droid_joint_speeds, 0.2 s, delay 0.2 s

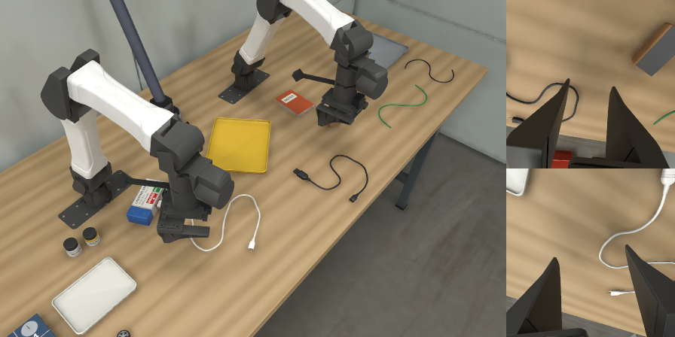R joints 7 11 96 76 90 -27, 332 -288 112, -4 -1 -100, -57 82 1, 75. L joints 11 27 77 75 91 11, 403 227 94, 1 1 -100, 0 100 1, 46. Camera 793 -588 865, -41 53 -74, 79 62 0

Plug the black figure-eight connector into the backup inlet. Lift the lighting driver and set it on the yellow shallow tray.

[0.28, -0.50, 0.57, -0.07, 0.00, -0.85, 0.00, 0.29, 0.23, -0.21, -0.01, 0.00, 0.21, 0.39]
